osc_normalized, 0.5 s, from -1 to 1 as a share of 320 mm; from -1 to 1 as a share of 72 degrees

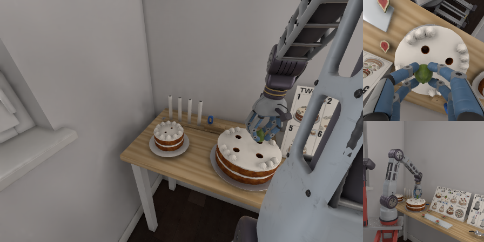R 591 -286 154, 0 -1 -100, 35 94 -1, 16, tips 19 -16 146, 18 17 146, -18 17 146, -18 -17 146. Base. Head -26 34. Camera 323 152 507, 74 -36 -57, -43 -90 0

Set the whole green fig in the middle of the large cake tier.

[0.032, 0.045, -0.027, 0.000, 0.002, 0.023, 0.98, 0.000, 0.000, 0.000, 0.000, 0.000, 0.000, 0.000, 0.000, 0.000, 0.000, 0.000, 0.000, 0.000, 0.000, 0.000, 0.000, 0.000]
